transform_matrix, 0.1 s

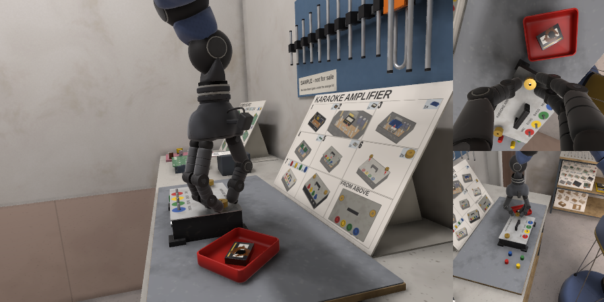R 637 -151 85, 0 0 -100, -98 -19 0, 23, tips 0 -24 177, 15 23 178, -15 22 178. Base. Camera 419 -614 252, 45 88 -16, 88 -46 -7
matrix: 0.189 -0.982 0.003 0.637 -0.982 -0.189 -0.002 -0.151 0.003 -0.003 -1.000 0.085; gripper: 0.023; thumb: 0.000 -0.024 0.177; index: 0.015 0.023 0.178; middle: -0.015 0.022 0.178
base: 0.000 0.000 0.000

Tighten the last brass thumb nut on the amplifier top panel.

matrix: 0.562 -0.827 0.003 0.637 -0.827 -0.562 0.001 -0.149 0.001 -0.003 -1.000 0.086; thumb: 0.000 -0.023 0.177; index: 0.015 0.022 0.178
